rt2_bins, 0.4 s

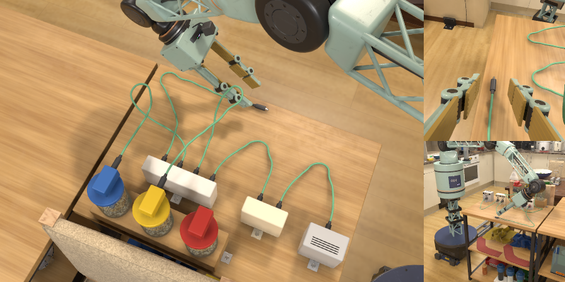R 826 77 817, -67 -36 -66, -47 88 0, 52. Base. Camera 383 517 1795, 36 -26 -90, -63 -78 -3

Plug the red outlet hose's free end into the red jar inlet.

0 113 121 105 128 127 132 220 128 128 128
